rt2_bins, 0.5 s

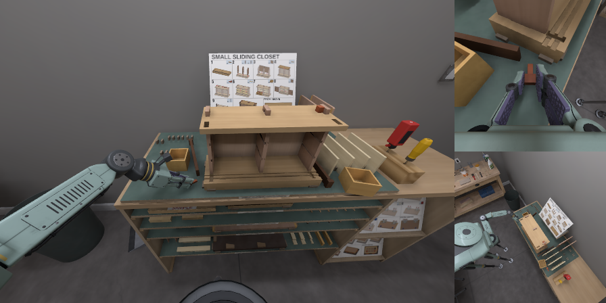R 669 137 46, 35 -63 -69, -87 -49 0, 21. Base. Camera 243 -5 508, 80 -4 -60, -6 -100 0

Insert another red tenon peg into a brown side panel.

0 119 131 148 121 128 120 255 128 128 128
